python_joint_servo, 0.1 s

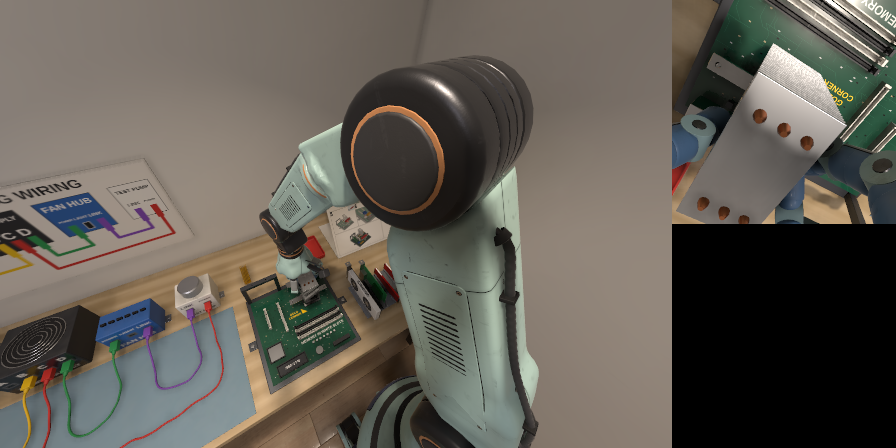R joints -15 15 119 -5 39 -73, 391 103 128, 1 -2 -100, -4 100 -2, 29, tips 0 -43 146, 5 10 142, -9 10 142. Torso joints 292. Base. Camera 43 172 697, 63 -33 -70, -47 -88 0
arm.servo_j([-0.268, 0.268, 2.073, -0.088, 0.688, -1.278])
arm.gripper.move(0.029)
arm.move_thumb(0.000, -0.043, 0.146)
arm.move_index(0.005, 0.010, 0.142)
arm.move_middle(-0.009, 0.010, 0.142)
torso.move(0.292)
base.move(0.000, 0.000, 0.000)

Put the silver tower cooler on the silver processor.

arm.servo_j([-0.269, 0.279, 2.077, -0.096, 0.673, -1.270])
arm.gripper.move(0.014)
arm.move_thumb(0.000, -0.003, 0.130)
arm.move_index(0.005, -0.017, 0.132)
arm.move_middle(-0.010, -0.014, 0.134)
